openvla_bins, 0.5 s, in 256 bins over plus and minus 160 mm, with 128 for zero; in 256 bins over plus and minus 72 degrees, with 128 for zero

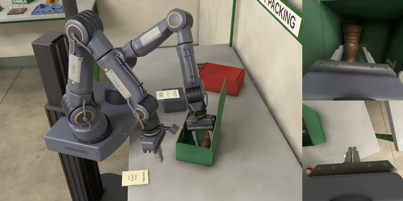R 30 208 1159, 22 83 51, -33 55 -76, 2. L 233 182 1396, 24 93 29, -89 9 45, 59. Base. Camera 986, -6 -83 -56

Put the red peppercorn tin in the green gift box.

128 128 128 128 128 128 14 117 53 112 126 111 121 136 128 128 128
